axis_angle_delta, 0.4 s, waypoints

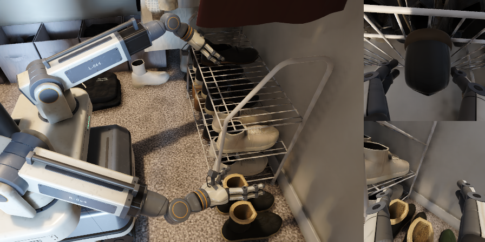R 658 -207 351, 92 36 -16, 39 -82 42, 126, tips 0 -75 146, 12 74 147, -12 74 147. L 700 329 481, 79 0 -62, 0 100 0, 104, tips 0 61 145, 12 -60 147, -12 -60 147. Camera 408 -585 1069, 10 67 -73, 99 -16 -1

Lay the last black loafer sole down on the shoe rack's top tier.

right position: 0.0 0.0 0.0
left position: -5.6 0.0 0.9; rotation: -0.03 1.00 0.00 7.5; gripper: 10.6; thumb: 0.0 0.1 0.0; index: 0.0 -0.1 0.0; middle: 0.0 -0.1 0.0
